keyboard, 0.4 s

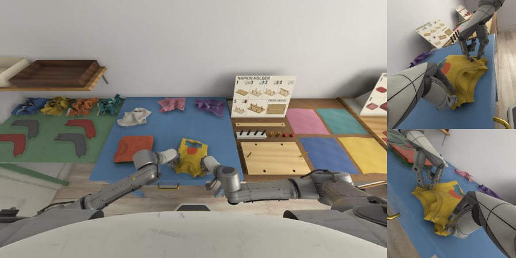R 55 729 247, -17 98 4, -38 -11 92, 0, tips 17 40 134, 17 65 135, 7 47 79, -11 43 69. L -95 726 276, 16 99 -3, -72 10 -69, 0, tips 17 -38 134, 18 -60 135, 7 -47 79, -11 -44 70. Base. Head 0 54. Camera 1529, 0 81 59, 100 0 0

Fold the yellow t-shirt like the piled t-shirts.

R> d5 s12 q4 L> d3 r1 s23 q4
